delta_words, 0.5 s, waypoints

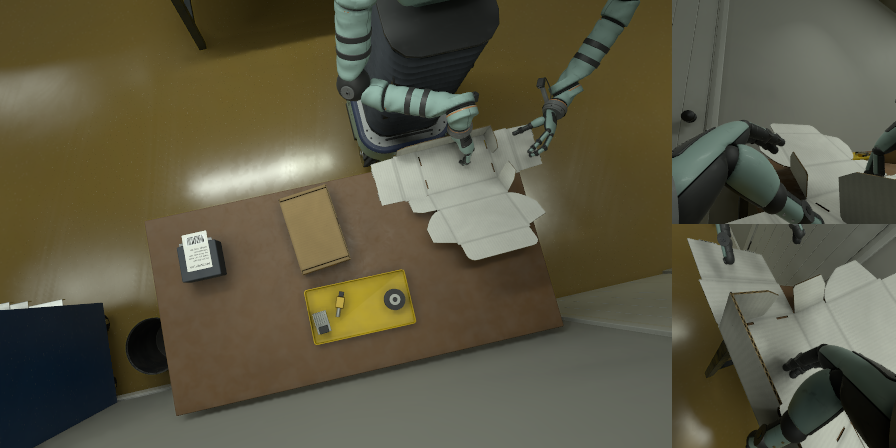R 354 1230 403, -15 97 19, 57 24 -78, 77, tips 13 -3 104, 18 86 105, 3 87 106. L 536 1187 403, -78 41 -47, -17 59 79, 81, tips 12 8 104, 18 -87 105, 3 -88 105. Base. Camera 1975, 0 99 14, 100 0 0

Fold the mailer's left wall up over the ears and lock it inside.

R left 1 down 8 away 1 tipaway 2 tipleft 1 close 1t499501500m501499500 L right 24 down 4 away 15 tipaway 1 ccw 3 tipleft 4t500500501i500500500m500500500 B500500500
